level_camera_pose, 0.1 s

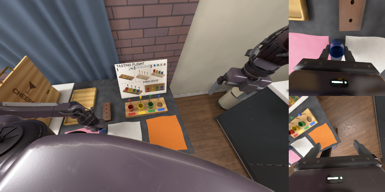R 352 344 235, 0 100 0, 97 0 -25, 110. L -310 703 187, 1 100 1, 99 -1 12, 45. Base. Camera 750, 0 83 55, 100 0 0
R588586309500600500597500475110 L422676297501600501599499512045 B500500500

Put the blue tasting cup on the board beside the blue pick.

L422673297501600501599499512041
